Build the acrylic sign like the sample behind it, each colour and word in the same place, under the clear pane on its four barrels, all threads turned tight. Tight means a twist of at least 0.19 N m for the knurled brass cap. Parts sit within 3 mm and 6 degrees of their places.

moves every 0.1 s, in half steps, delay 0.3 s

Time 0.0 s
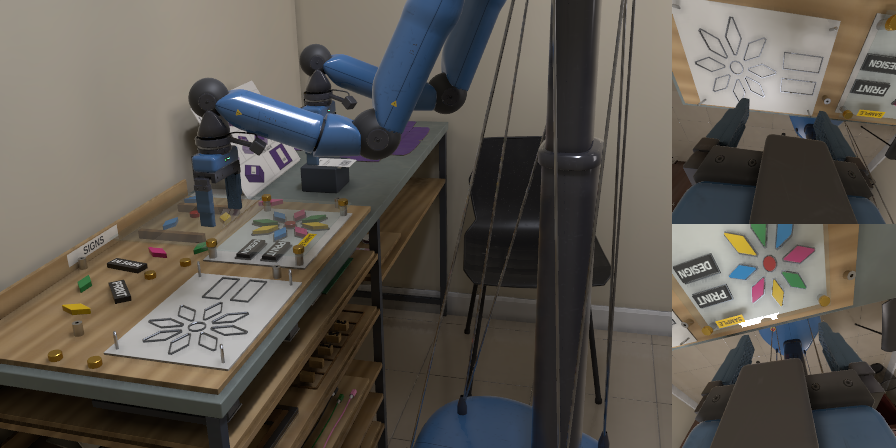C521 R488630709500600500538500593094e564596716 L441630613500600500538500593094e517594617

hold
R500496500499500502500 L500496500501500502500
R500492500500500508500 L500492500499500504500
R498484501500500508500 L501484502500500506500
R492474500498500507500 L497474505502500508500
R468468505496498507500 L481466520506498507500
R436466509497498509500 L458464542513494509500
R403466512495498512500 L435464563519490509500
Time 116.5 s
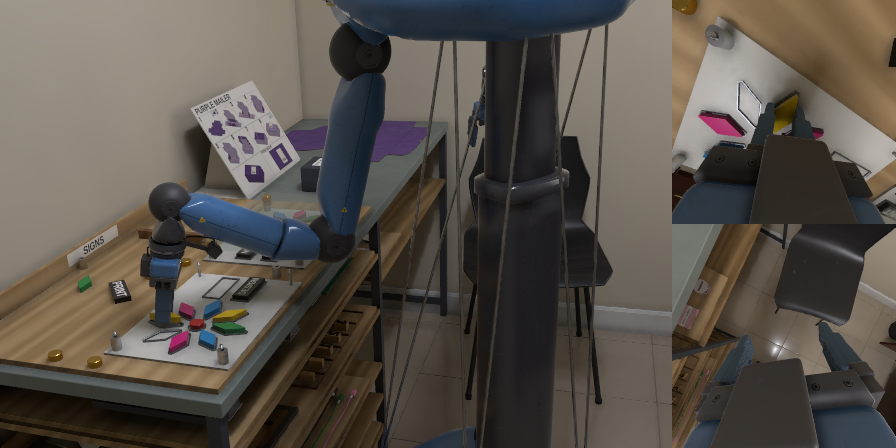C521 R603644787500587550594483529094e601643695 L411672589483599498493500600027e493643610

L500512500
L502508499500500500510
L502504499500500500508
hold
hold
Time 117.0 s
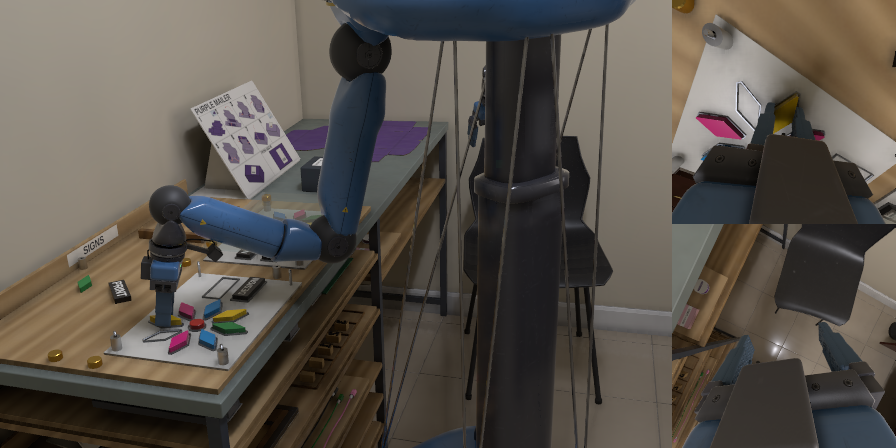C521 R603644787500587550594483529094e601643695 L411673589483598499493500600027e494643610

hold
hold
hold
L500492500
L500478500
L495466506
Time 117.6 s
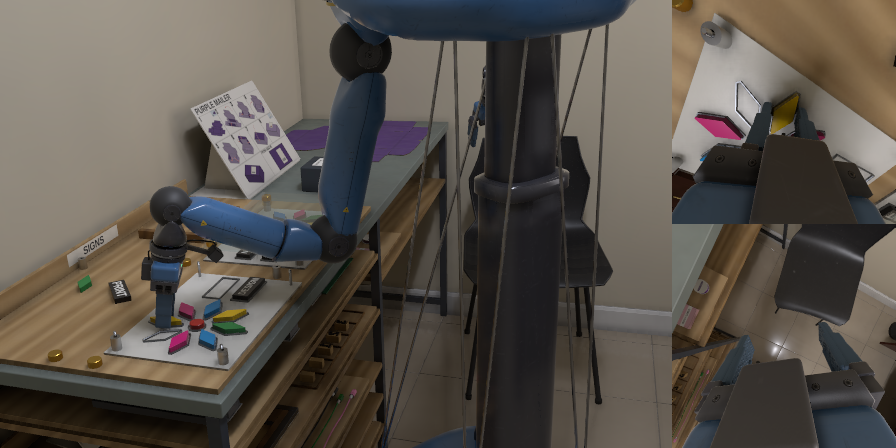C521 R603644787500587550594483529094e601643695 L412673589483598499493500600036e494643610

L489462514500502500500
L472474538500506500500
L451492565502510501497
L432500587503512503500
L423500598501514504500
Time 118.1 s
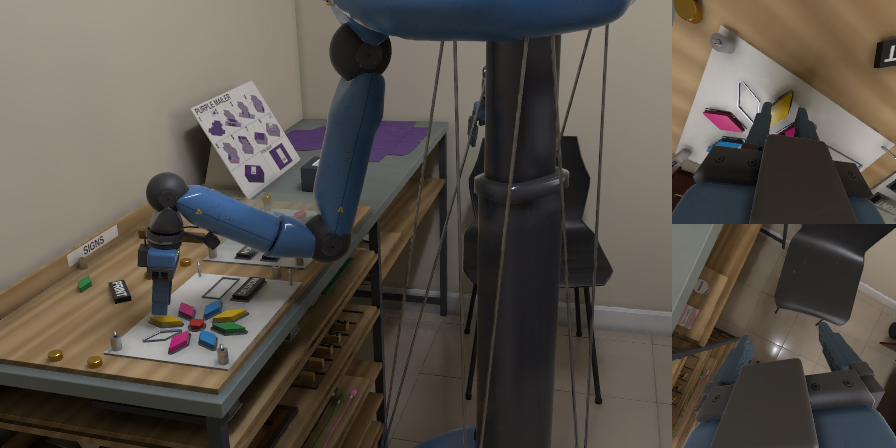C521 R603644787500587550594483529094e601643695 L410667591483598499494500600035e491642609

L422498603501516504500
L423498605501516504500
L421498605501516504500
L420498603502516506500
L420500603502514506500
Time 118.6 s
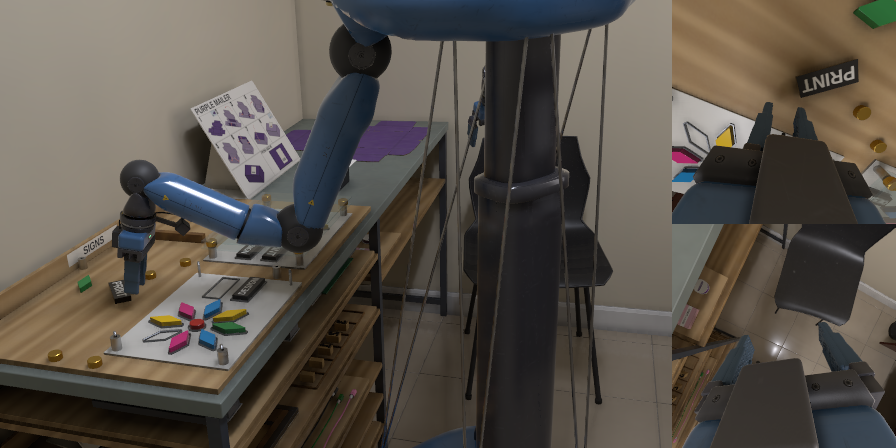C521 R602644787500587550594483529094e601643695 L390666616481598502507499600032e478638614

L420500603501514504500
L420498603501516504500
L422498603502516506500
L428500593502514506500
L438500579502512506500
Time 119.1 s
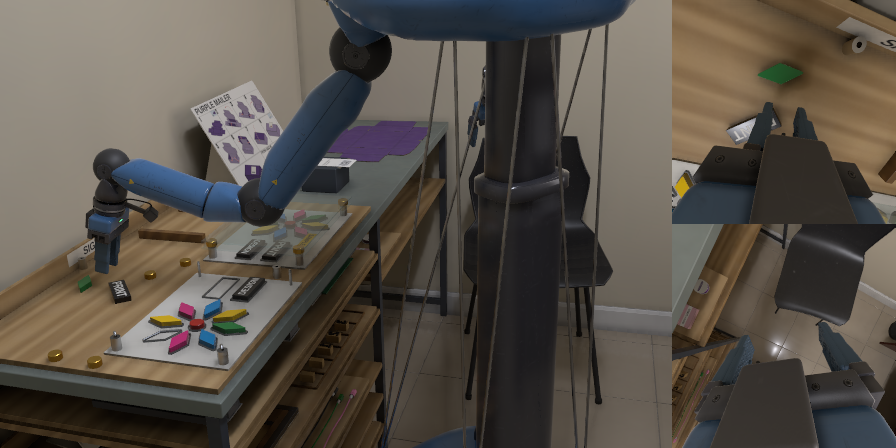C521 R603644787500587550594483529094e601643695 L368666645478598505521500598032e459627625

L461500549501508504500
L482500522
L493500506
hold
hold
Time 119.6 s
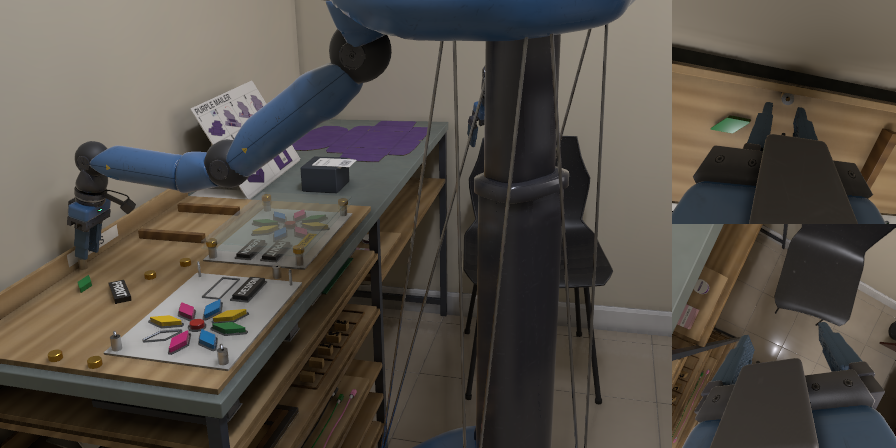C521 R603644787500587550594483529094e601643695 L352667665476597508531500595032e443610636

hold
L494512502
L491524505
L491526505
L492524502
L494516502
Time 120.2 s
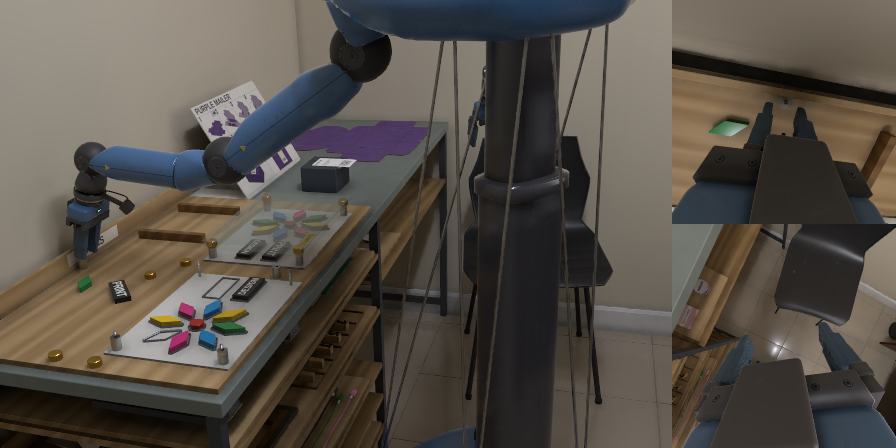C521 R603644787500587550594483529094e601643695 L351668666476597508531500595032e442608637

L498508501500500500480
hold
hold
hold
hold
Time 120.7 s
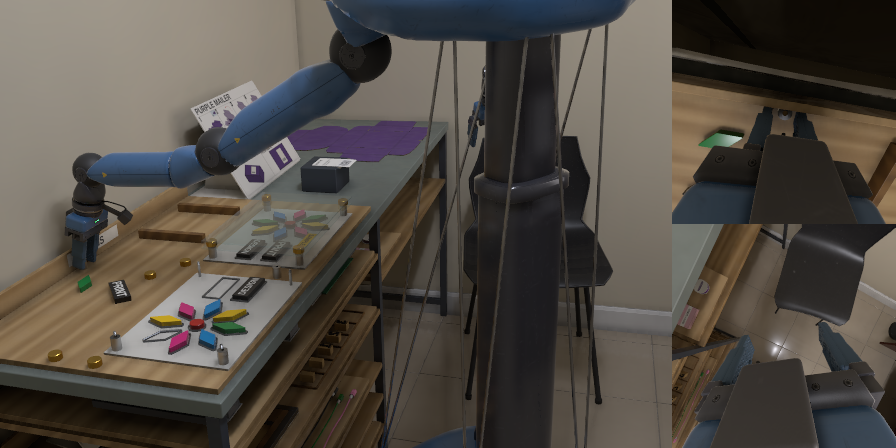C521 R603644787500587550594483529094e601643695 L350673667476597508531500595032e439603638

hold
L500498500500500500494
L500488500
L502472499
L507444496
L517424493
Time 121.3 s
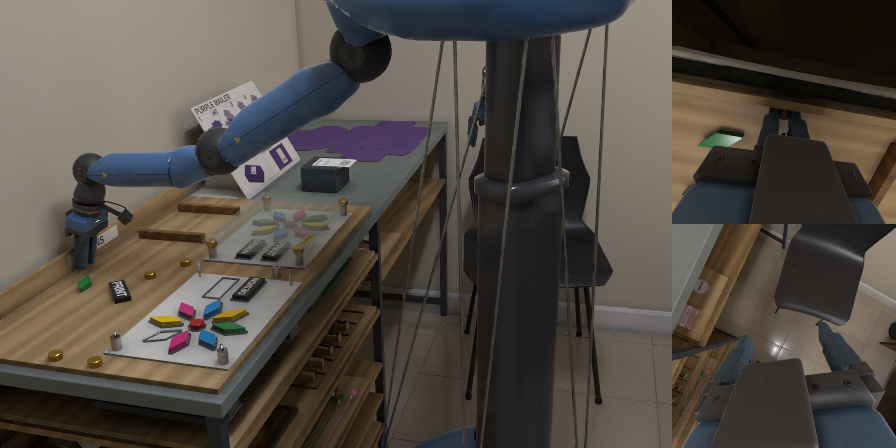C521 R603644787500587550594483529094e601643695 L350673667476597508531500595017e439603638

L542434485
L568458477
L591478469
L608492463
L621500459
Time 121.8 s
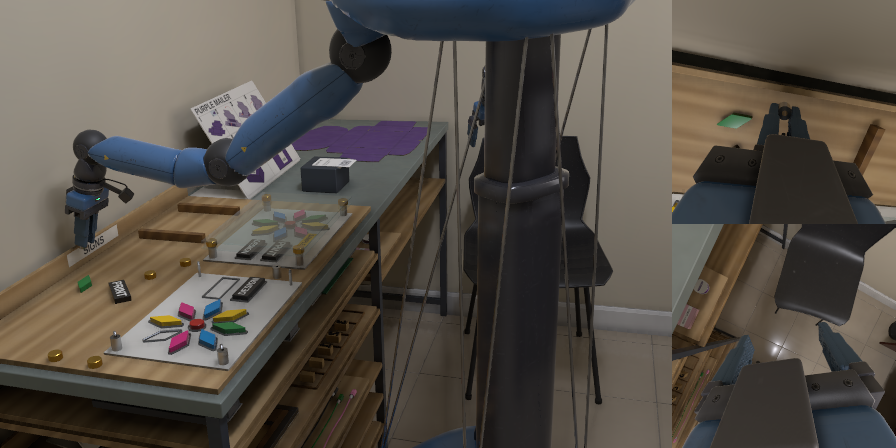C521 R603644787500587550594483529094e601643695 L354659665475597508531500595017e444611636

L627502456
L629502455500500500500
L629502457
L625502458500500500500
L621504457
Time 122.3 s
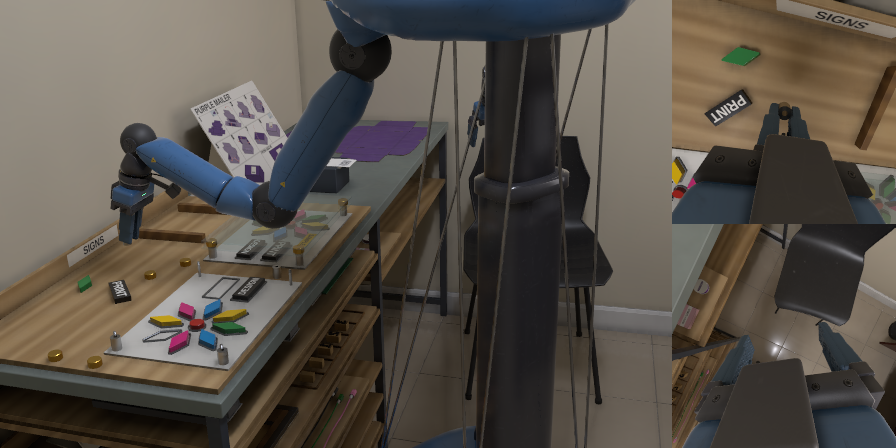C521 R603644787500587550594483529094e601643695 L384656655475596508531500595017e468632629

L600514466
L570524477
L538528487
L515522493499500496500
L502512499
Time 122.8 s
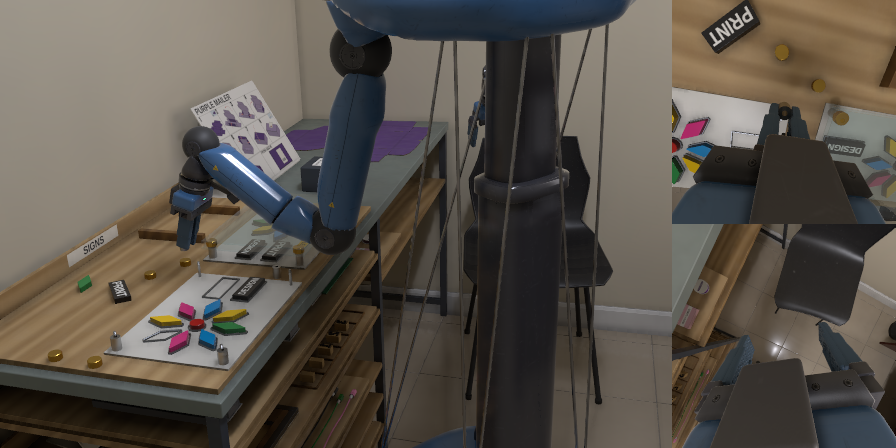C521 R603644787500587550594483529094e601643695 L416657645474596509531500595017e496643620

hold
L500500500
hold
hold
L500504500
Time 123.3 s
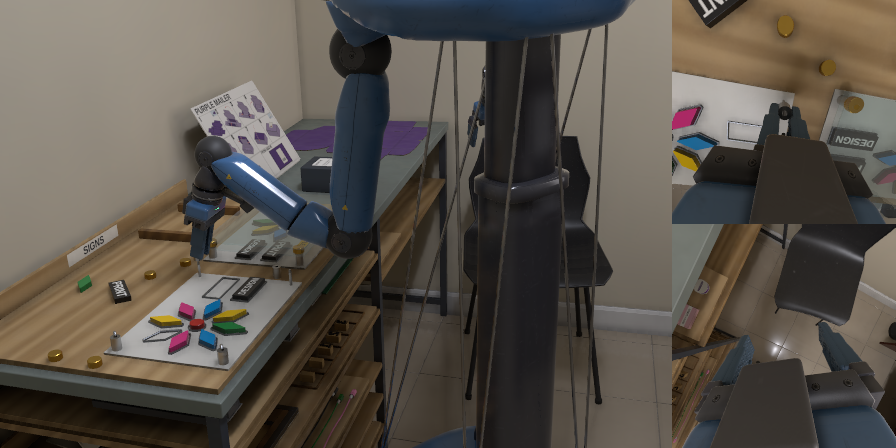C521 R602644787500587550594483529094e601643695 L421662643476597508531500595017e502644618

L500510500
L500512500
L500512500
hold
hold
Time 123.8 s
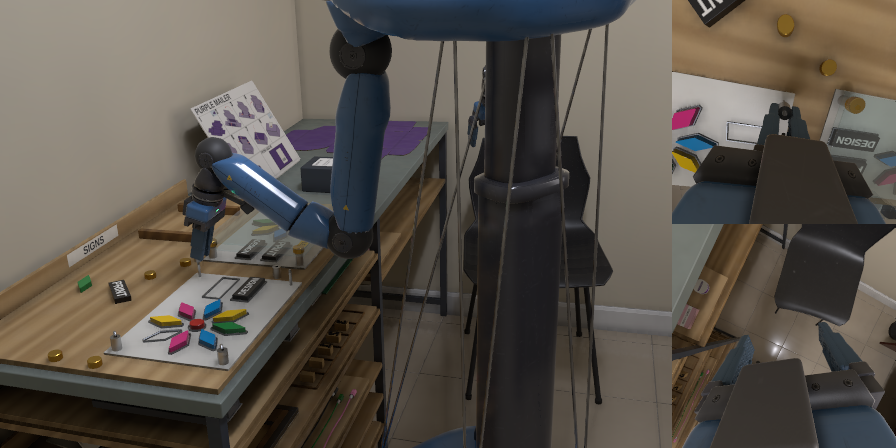C521 R603644787500587550594483529094e601643695 L421663643476597508531500595017e502644618

hold
L500510500
L500522500
L500530500
L500528500
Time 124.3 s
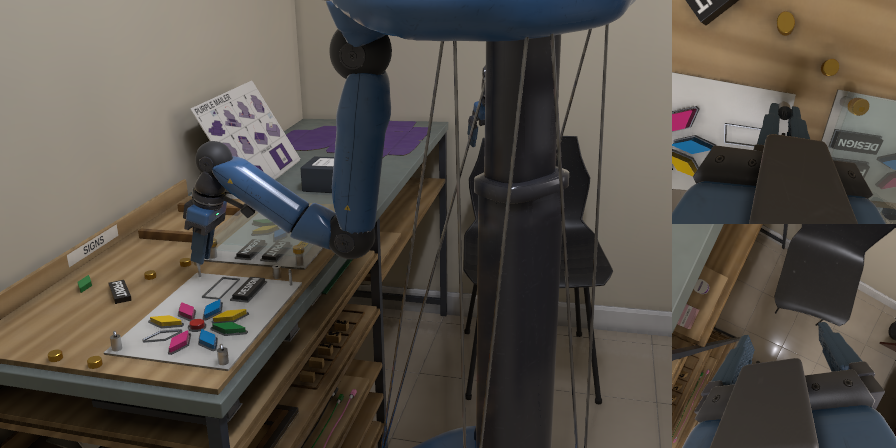C521 R603644787500587550594483529094e601643695 L421665643476597508531500595017e503645617

L500520500
L502512499500500500510
L502506499501500502509
hold
L500500500500500500500
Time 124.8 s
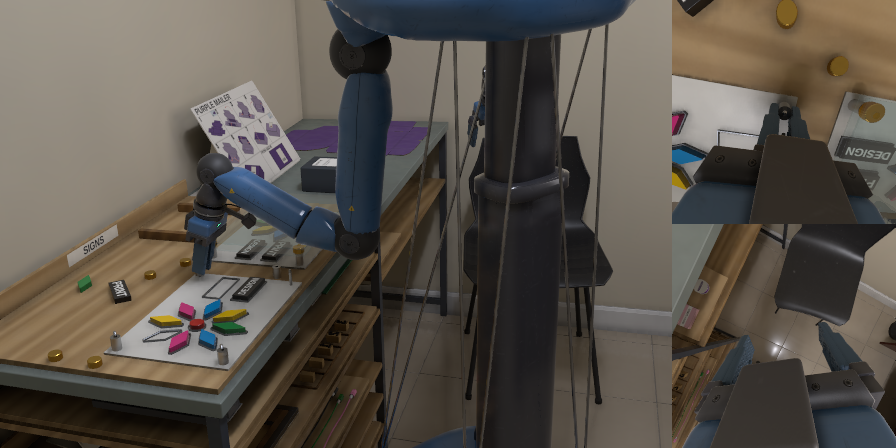C521 R603644787500587550594483529094e601643695 L421671643476597508531500595017e506645617

L498496501
L500488500
L500476500
L496452499500502500500
L485436498499506498500
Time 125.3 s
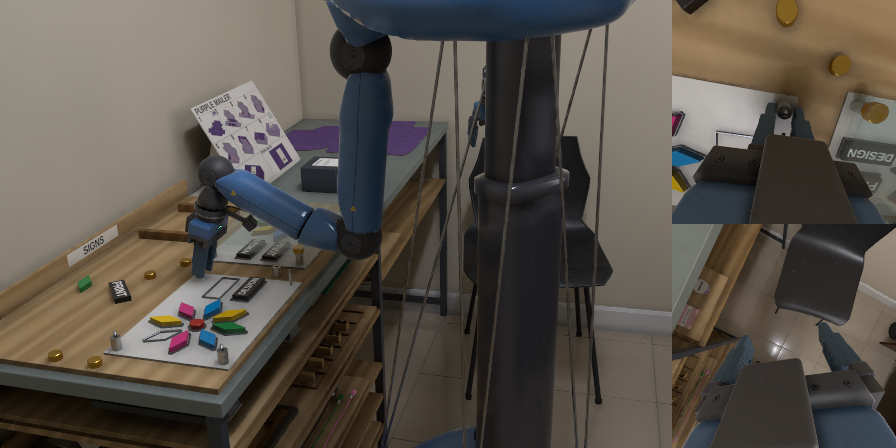C521 R603644787500587550594483529094e601643695 L421672643475597508531500595026e506645616

L456448499497516497500
L425472500497526497516
L399488499494536495500
L380496498494544495500
L374500498496546495500
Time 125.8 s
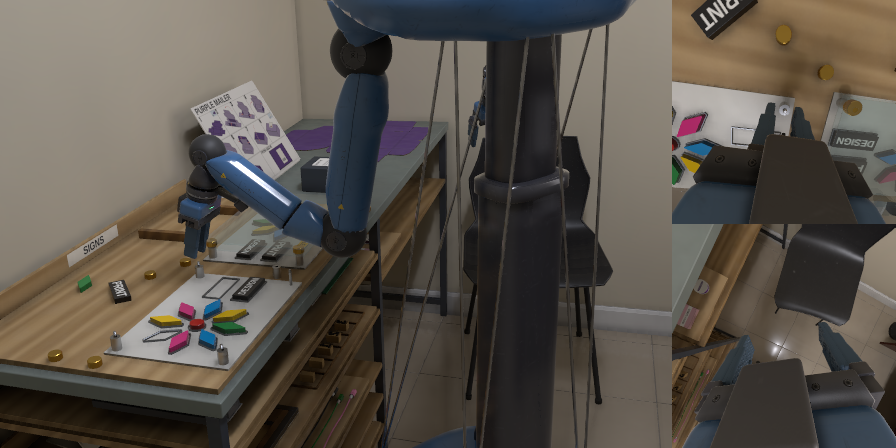C521 R603644787500587550594483529094e601643695 L417660643476597509537500593026e496644619

L374500498497546497500
L376498497498546499500
L380498498498544499500
L393508499499540498500
L408518500500534500500
